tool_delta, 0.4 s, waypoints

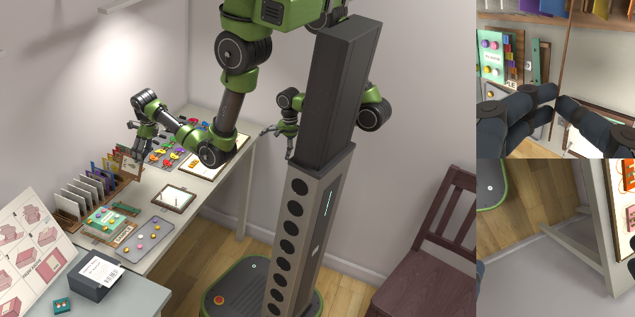R 241 1050 1548, -32 91 25, -71 -41 57, 126, tips 0 -75 146, 12 74 147, -12 74 147. L -289 1023 1349, -20 88 -43, 37 48 80, 0, tips 0 8 145, 12 -6 146, -12 -7 146. Base. Camera 1179, 5 59 81, 100 -8 0

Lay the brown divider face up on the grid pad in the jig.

R500500500i500500500m500500500 L401539503557500500500t500493497i500506498m500505498
